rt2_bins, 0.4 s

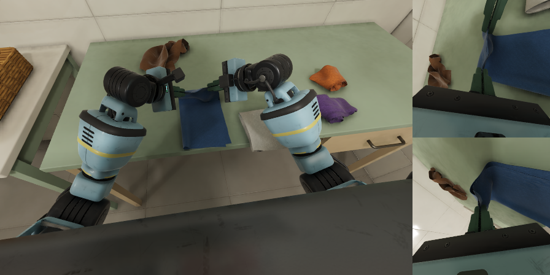R 611 -88 901, 54 58 -61, -75 1 -66, 2. L 608 15 893, 56 -49 -67, -77 -2 -64, 2. Base. Head -8 58. Camera 187 -10 1281, 52 -7 -85, -14 -99 0

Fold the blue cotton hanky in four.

0 101 128 121 125 105 124 255 101 128 121 131 104 130 255 128 128 128 128 128
